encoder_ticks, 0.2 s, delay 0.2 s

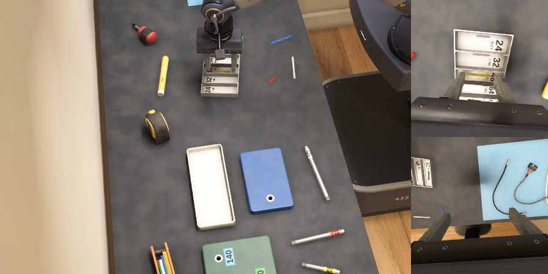R joints -33 27 -20 89 -11 71 18, 471 -134 201, 0 0 -100, 0 -100 0, 110. L joints -18 54 -12 75 -13 55 97, 569 108 26, 0 0 -100, 98 -21 0, 55. Torso joints 463. Camera 682 1186 1347, -3 -55 -84, -99 14 -6
1675,2353,1819,3059,1922,2858,2257,110,1843,2668,1915,2904,1904,2675,3148,55,463

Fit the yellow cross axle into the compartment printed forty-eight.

1675,2353,1819,3059,1922,2858,2257,110,1804,2571,1910,2908,1908,2774,3147,85,463
